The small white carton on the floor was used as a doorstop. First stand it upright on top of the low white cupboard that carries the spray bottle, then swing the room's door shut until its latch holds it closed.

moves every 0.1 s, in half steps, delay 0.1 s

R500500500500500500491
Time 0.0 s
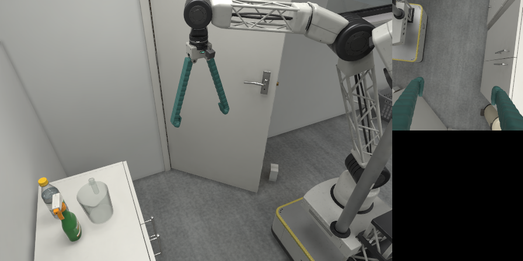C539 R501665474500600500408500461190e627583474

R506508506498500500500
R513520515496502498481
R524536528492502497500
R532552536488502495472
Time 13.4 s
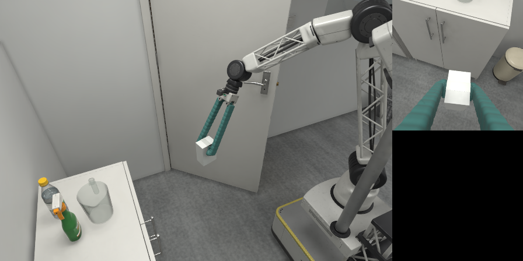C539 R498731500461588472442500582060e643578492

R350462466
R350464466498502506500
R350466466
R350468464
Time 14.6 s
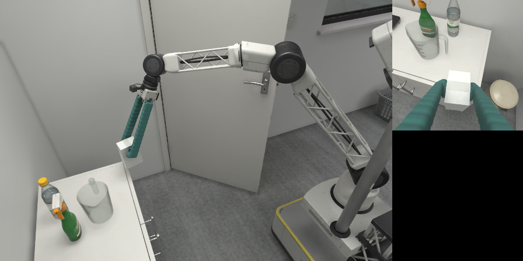C539 R408712477461588473445501583060e575620489

R398500467
R410510468
R422522473498502506500
R439530482
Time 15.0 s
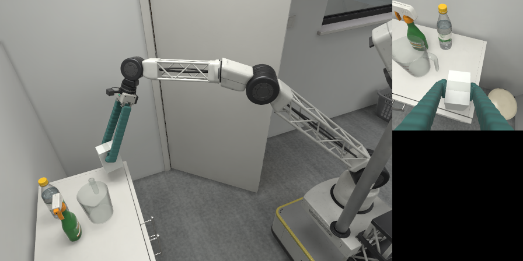C539 R389713470460588474446501584060e556641486

R463532489
R484528495500502504500
R496512498
hold
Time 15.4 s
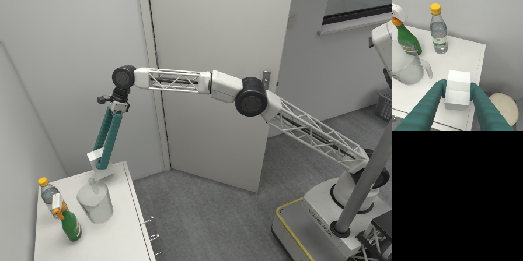C539 R382719468458587474447500585060e553645485

hold
R500500500
R500502500
R500506500
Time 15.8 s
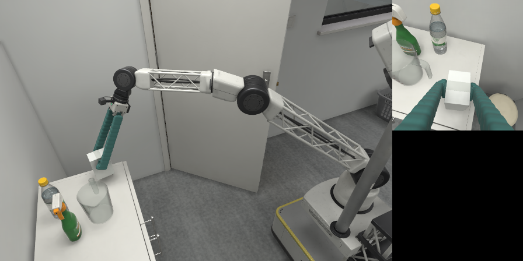C539 R382719468458587474447500585060e554644485

R502508500
R502510500
R502508500
R500508500
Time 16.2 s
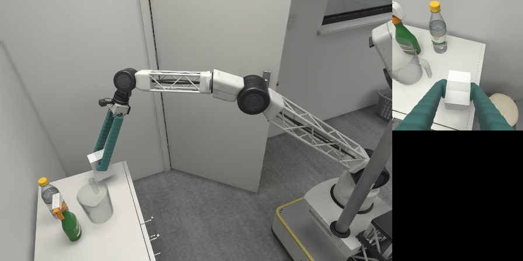C539 R382721468458587474447500585060e554644485

R500510500
R500512500
R502510500
R502508500
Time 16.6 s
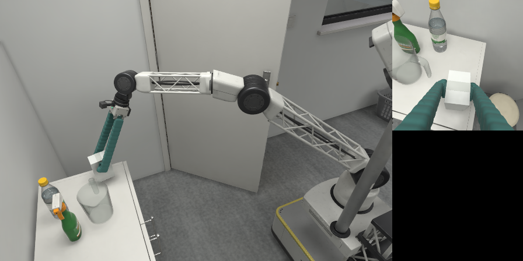C539 R381724468458587474447500585060e554644485

R502508502
R500510502
R502510500
R502510500
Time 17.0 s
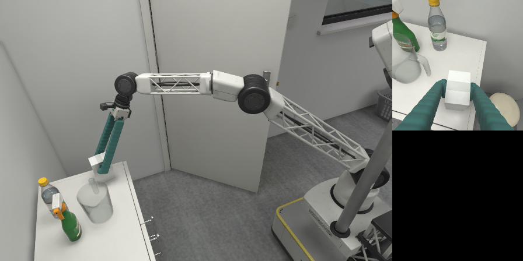C539 R382726468458587474447500585060e555643485

R502498500
hold
hold
hold
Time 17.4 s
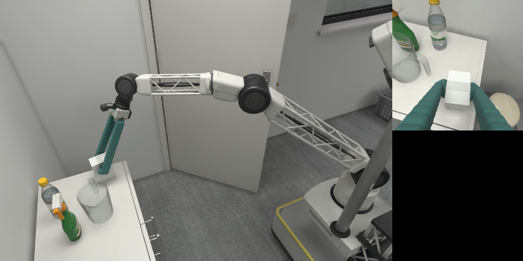C539 R382727468458587474447500585059e555643485

hold
hold
R500498500500500500536
hold
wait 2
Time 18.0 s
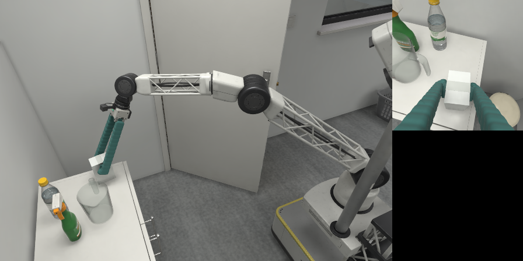C539 R382726468458587474447500585069e554643485

hold
hold
hold
hold
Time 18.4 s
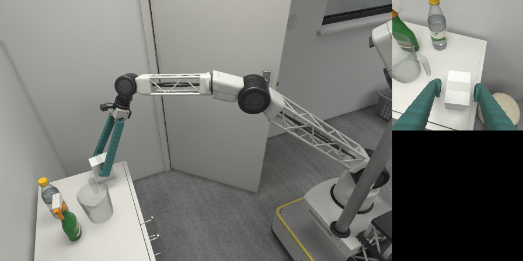C539 R382727468458587474447500585096e554643485

hold
R506488502
R513474509
R525452516
R533434520
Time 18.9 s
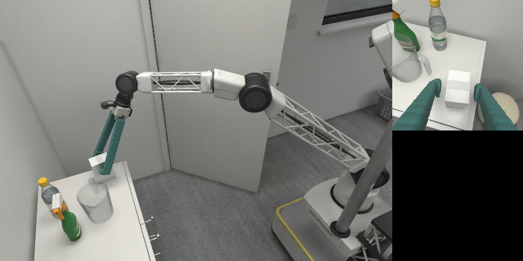C539 R384722470457587474447500585096e557640486

R542414525
R550404532
R567406539502498494500
R583422544505498488500
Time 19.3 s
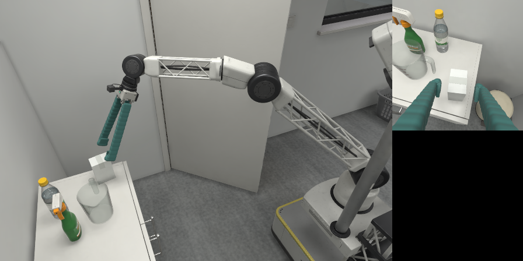C539 R395703476458587474447500585096e566629489

R597446547509496485500
R609460550511494481492
R613472554514494477500
R613480554516494475483
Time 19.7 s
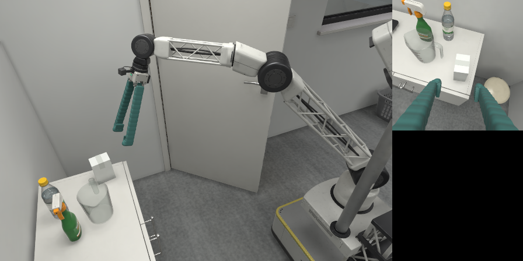C539 R416693487469593480445499583094e575620491

R613482554516494475500
R614484556516492475483
R612486558518492473500
R612484556518492473490
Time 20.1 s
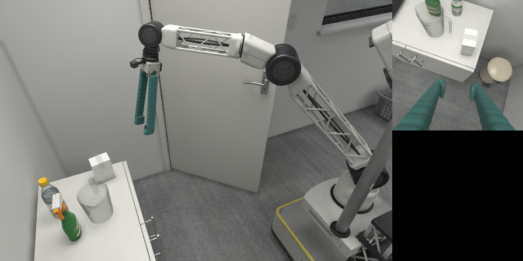C539 R440689498484598489440499580070e582614492

R612486558520490473500
R612484560520490473487
R610482560520490473500
R608482560520490473487
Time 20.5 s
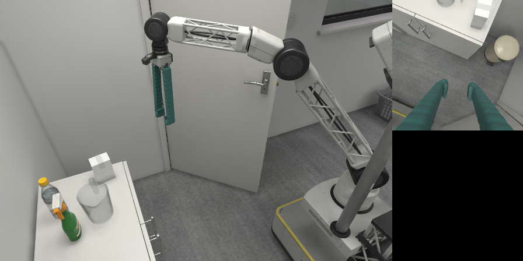C539 R463686511500600501435499576052e588608491

R610478560522492473500
R608478562524492474487
R606474563524490474500
R604472561524490474487
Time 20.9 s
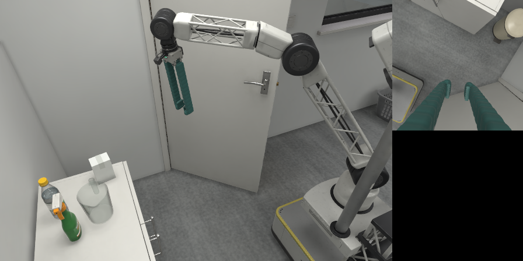C539 R486681524515598516430499571035e595602489

R604472561524492474500
R604470561526492474487
R602470565528492474500
R600468563528494474488
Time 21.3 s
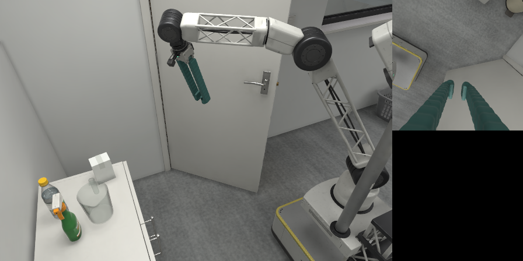C539 R508675537529590533426500567017e604596486

R600468565528496474500
R600470565528496474487
R598472565530496474500
R598472565530496474500
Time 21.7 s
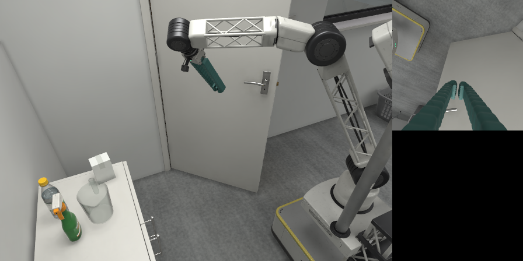C539 R529669551542576550423500564000e613591484

R596474565532498474500
R598474565532500474500
R596478567530502472500
R595480569530502472500
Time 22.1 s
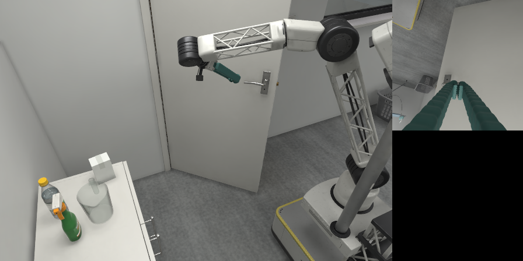C539 R550663565553554565423500564000e620587483

R591484570530502474500
R591486572530504476500
R583492574526504478500
R573496571521504481500
